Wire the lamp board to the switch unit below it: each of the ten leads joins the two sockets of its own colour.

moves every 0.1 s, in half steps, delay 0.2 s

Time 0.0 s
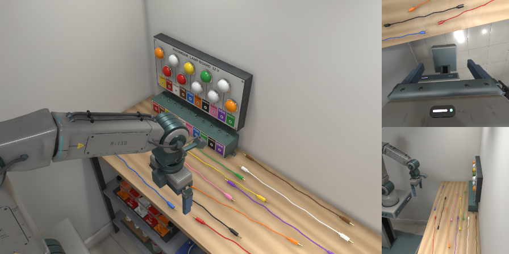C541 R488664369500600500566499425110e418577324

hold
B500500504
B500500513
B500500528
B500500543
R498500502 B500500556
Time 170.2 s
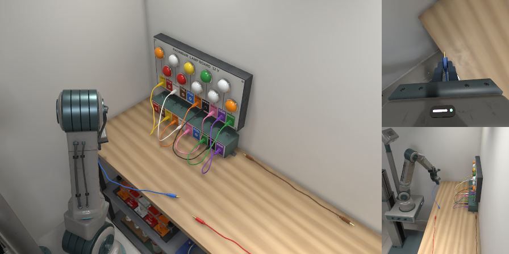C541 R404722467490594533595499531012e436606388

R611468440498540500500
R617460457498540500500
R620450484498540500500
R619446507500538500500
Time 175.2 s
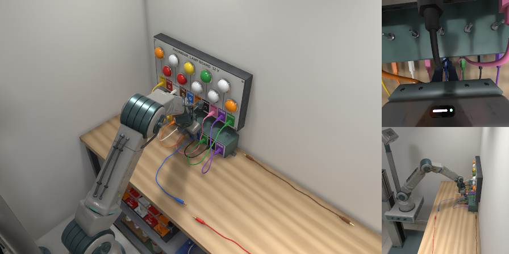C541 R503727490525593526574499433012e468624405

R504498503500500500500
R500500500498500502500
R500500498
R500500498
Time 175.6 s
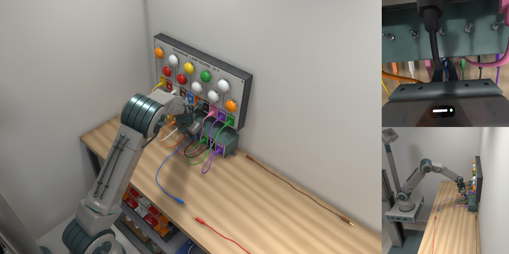C541 R503727490524594525574499433012e468624405

hold
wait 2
R500500498500500502515
hold
hold
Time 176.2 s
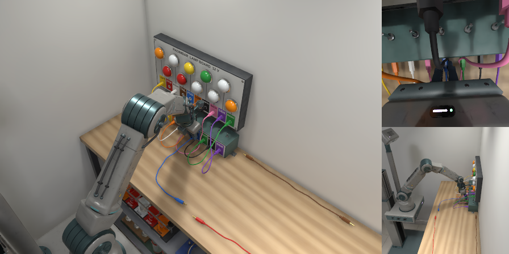C541 R503727490524594525574499433013e468624405

hold
R496496499
R490472490
R482444478
R478408469500500498500
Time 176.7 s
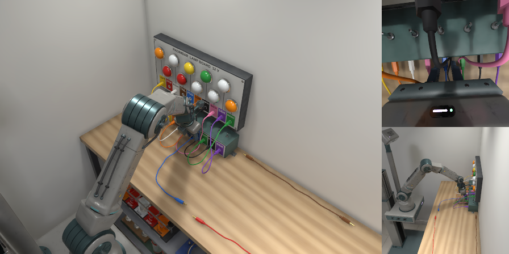C541 R503727490523594525574499433027e468624404

R477388464501502496500
R480376459503512496500
R482380447505522495500
R487396426505534495500
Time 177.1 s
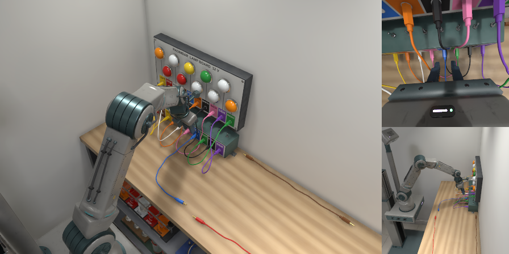C541 R499708484525593526573499432027e462615395

R488418403506544493500
R490446383506552491500
R490470371504556489500
R493488368502560488500
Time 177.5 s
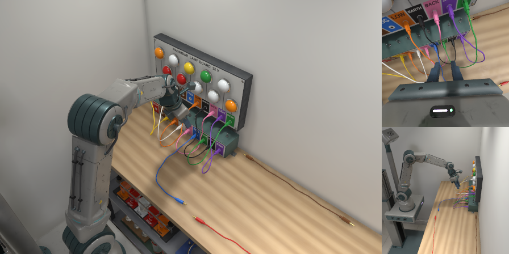C541 R496688468535591522554500416027e447605380

R495498368502562490500
R495510370502562490500
R494524372500562490500
R496550383498562489500
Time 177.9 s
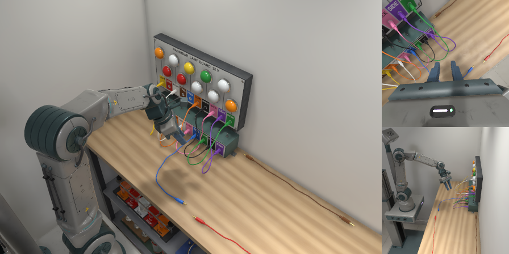C541 R493686441548587508516500401027e432601364

R497576397496560491500
R496604422496556491500
R495618444497552493500
R497618465497544495500
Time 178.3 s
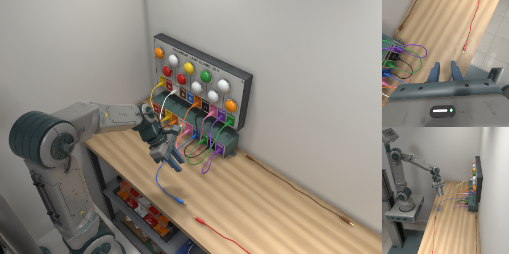C541 R492697419553584486474500403027e427601359

R498608479498534498500
R496588491500522500500
R497568495500512500495e556520553
R498538498
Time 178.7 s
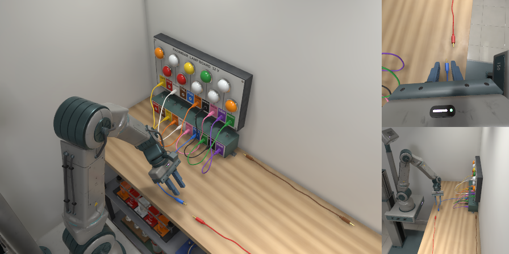C541 R491720412549582470449499414027e442603375

hold
hold
hold
hold
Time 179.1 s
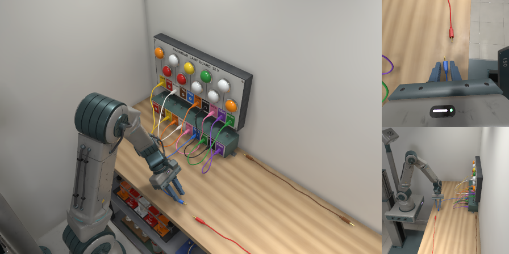C541 R491727412548582468446499416022e449606382

R500508502500498500500
R500516502500496500500
R500526502
R500530500
R500524500
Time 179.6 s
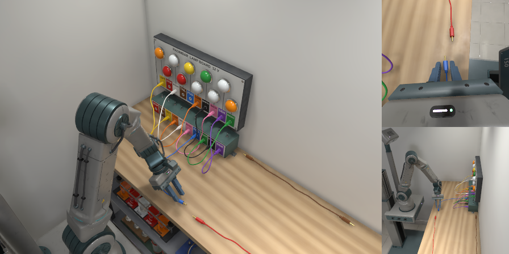C541 R491728412549582469447499415022e450607383

R500514498
hold
hold
hold
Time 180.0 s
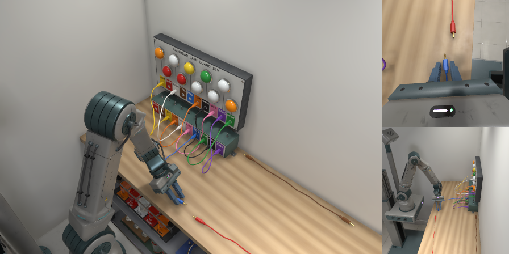C541 R491732412549582469447499415022e453609387

R500500502500500500478
hold
R500500500
hold
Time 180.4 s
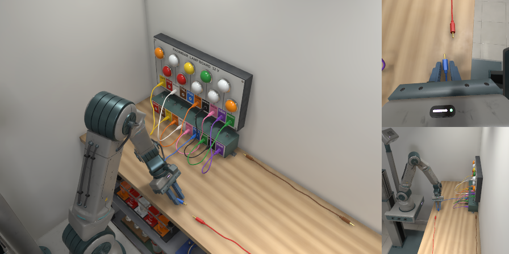C541 R491733412549582469447499415021e453609387

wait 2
R499470504500498500500
R496440511500494500500
R489410530502484500500
R485402550500474500500
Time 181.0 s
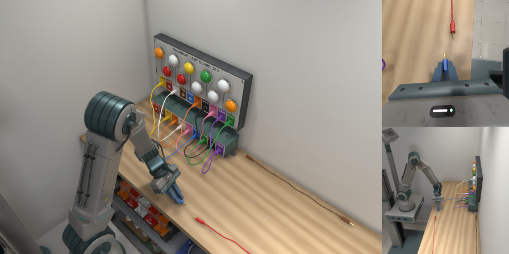C541 R491731412549582469448499415012e452608385

R480402574500464500500
R477414589500456500500
R474426603500450500500
R474436613500448500500
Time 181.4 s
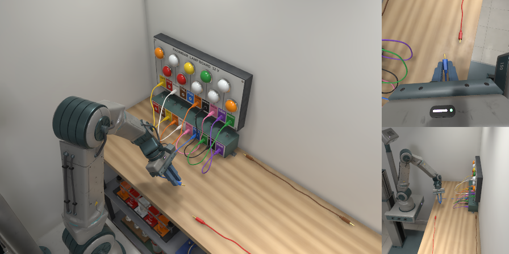C541 R488712422553582478462500407012e440603374

R477446620500444500500
R480456623500442500500
R484462625502442500500
R487468628502442500500
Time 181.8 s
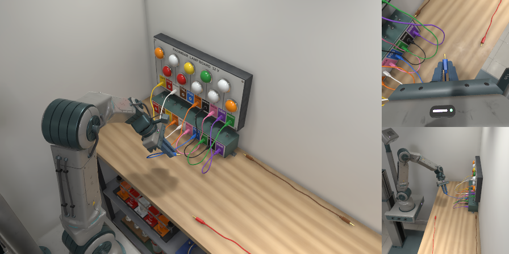C541 R483699444557582498497499400012e437602373

R495476630502442500500
R503484629500444500500
R511492631502448500500e559528557
R518500628502452500500
